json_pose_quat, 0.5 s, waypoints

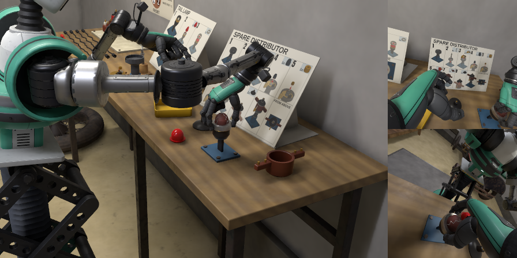R 507 -218 97, 0 -1 -100, -96 27 0, 51, tips 14 14 124, 24 79 125, 6 81 125, -10 43 56, -22 42 51. L 486 22 217, 25 -70 -66, -94 -34 0, 49, tips 15 -3 125, 15 -91 125, 6 -43 74, -10 -40 66, -22 -39 60. Base. Camera -124 -1239 646, 42 80 -43, 89 -46 1
{"right": {"position": [0.507, -0.218, 0.097], "rotation": [0.002, 0.604, -0.797, 0.004], "gripper": 0.051, "thumb": [0.014, 0.014, 0.124], "index": [0.024, 0.079, 0.125], "middle": [0.006, 0.081, 0.125], "ring": [-0.010, 0.043, 0.056], "little": [-0.022, 0.042, 0.051]}, "left": {"position": [0.486, 0.022, 0.217], "rotation": [0.236, 0.745, -0.526, 0.335], "gripper": 0.049, "thumb": [0.015, -0.003, 0.125], "index": [0.015, -0.091, 0.125], "middle": [0.006, -0.043, 0.074], "ring": [-0.010, -0.040, 0.066], "little": [-0.022, -0.039, 0.060]}, "base": [0.000, 0.000, 0.000]}

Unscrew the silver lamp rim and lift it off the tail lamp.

{"right": {"gripper": 0.065, "thumb": [0.013, 0.005, 0.124], "index": [0.024, 0.086, 0.125], "middle": [0.006, 0.089, 0.125], "ring": [-0.010, 0.042, 0.057], "little": [-0.022, 0.041, 0.052]}, "left": {"position": [0.487, 0.022, 0.217], "gripper": 0.048, "middle": [0.006, -0.044, 0.074], "ring": [-0.010, -0.040, 0.067], "little": [-0.021, -0.039, 0.059]}}
